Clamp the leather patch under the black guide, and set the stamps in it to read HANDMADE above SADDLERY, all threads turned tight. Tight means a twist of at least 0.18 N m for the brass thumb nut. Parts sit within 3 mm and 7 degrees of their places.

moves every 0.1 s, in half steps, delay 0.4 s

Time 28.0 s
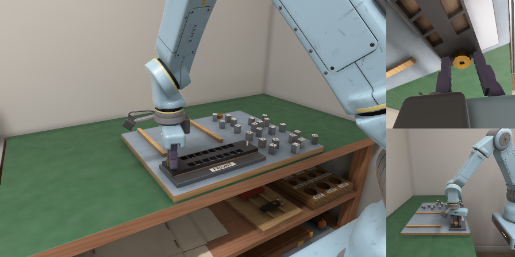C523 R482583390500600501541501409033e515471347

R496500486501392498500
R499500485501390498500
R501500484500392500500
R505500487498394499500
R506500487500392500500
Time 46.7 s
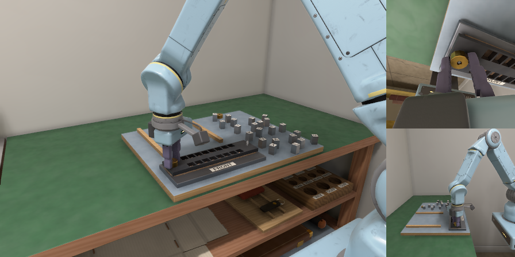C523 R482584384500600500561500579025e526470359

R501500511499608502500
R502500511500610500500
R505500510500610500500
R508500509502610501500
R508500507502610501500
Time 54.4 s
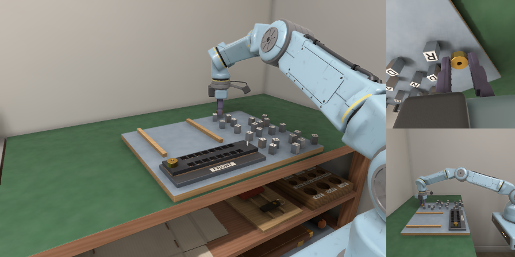C523 R519584484500600500494500600025e550517410

R520490418500440500500
R521492408498432499500
R523494398498424499500
R525496386497416501500e559434451
R526496380497412501500e560440449
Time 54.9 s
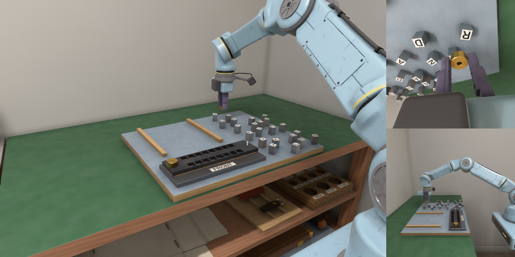C523 R522578470500600500458500591025e561496401

R528498383498412499500
R528500383498414499500
R526498388500418500500
R520500412500434500500
R514500441498456499500
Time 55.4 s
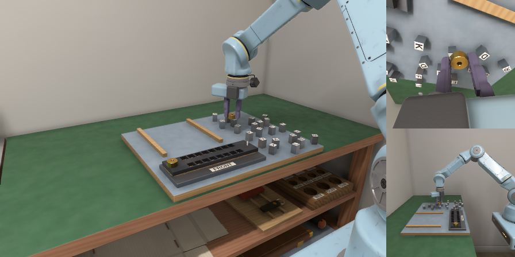C523 R529576440500600500406500535025e575478387

R508500471498478499500
R503500491498492499500
hold
hold
R500508500
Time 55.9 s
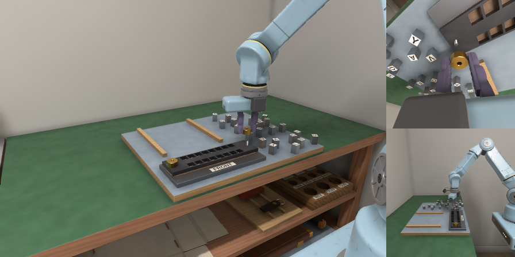C523 R535576417501600501403501476025e581470377

R500514500
R499518502
R500518500
R500516500
R500514500
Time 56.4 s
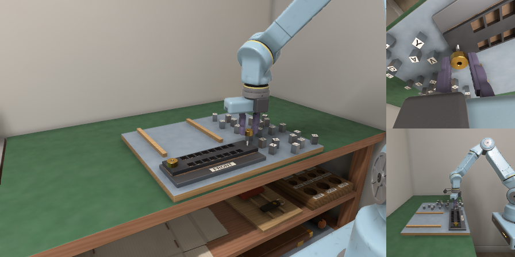C523 R535577416501600500403501475025e581471378

R500514500
R500512500
R500506500
R500502500
hold
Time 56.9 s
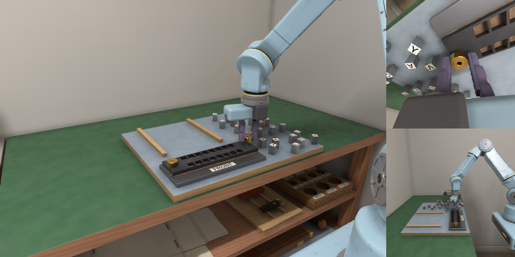C523 R535582416501600500403501475025e580473381

hold
R499500496500534500500
R501502492500570500500
R499502491500594500500
R498502489500606500500
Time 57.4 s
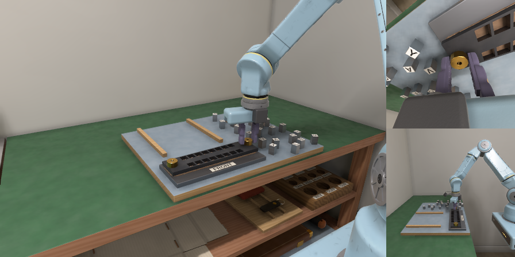C523 R535583416501600500403501475025e580474381

R493502489502612501500
R492502491500610500500
R490502492500612500500
R489502494500614500500
R488502498500616500500
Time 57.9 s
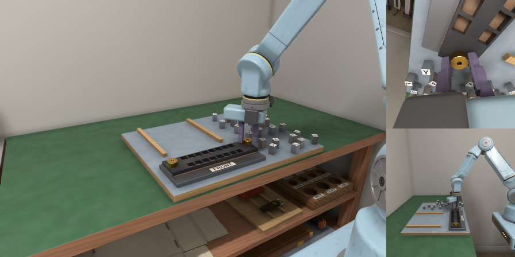C523 R534583413500600500418500557025e572470377

R487502500500616500500
R489502502500616500500
R488502504500616500500
R489502507500618500500
R492502510500616500500
